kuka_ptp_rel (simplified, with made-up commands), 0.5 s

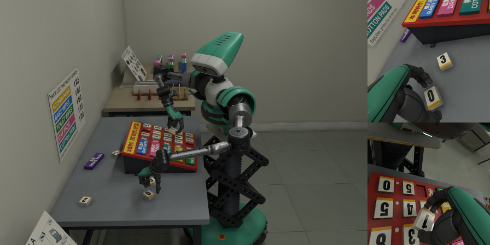R joints 106 54 -94 135 111 -66 -53, 297 -63 119, 21 -7 -98, -60 78 -18, 41, tips 14 17 124, 24 74 125, 6 74 125, -10 43 56, -22 42 51. L joints 83 67 -80 78 118 -66 -65, 542 345 50, -1 0 -100, -40 92 0, 57, tips 15 -11 124, 24 -83 125, 7 -82 126, -10 -40 66, -21 -39 60. Torso joints 217. Base. Camera 866 1667 967, -31 -86 -41, -94 35 -2

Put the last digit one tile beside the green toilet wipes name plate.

R: PTP_REL {A1 -2.25, A2 -23.04, A3 -3.10, A4 -2.61, A5 -2.20, A6 -4.34, A7 -6.34}
R: GRIP(26.6)
R: SET_thumb({thumb_x 0.1, thumb_y -1.6, thumb_z 1.1})
R: SET_index({index_x -0.6, index_y 1.0, index_z 0.0})
L: PTP_REL {A1 0.41, A2 0.12, A3 0.12, A4 0.37, A5 -0.21, A6 -0.21, A7 0.47}
L: GRIP(57.4)
SET_torso({t1 -2.1})
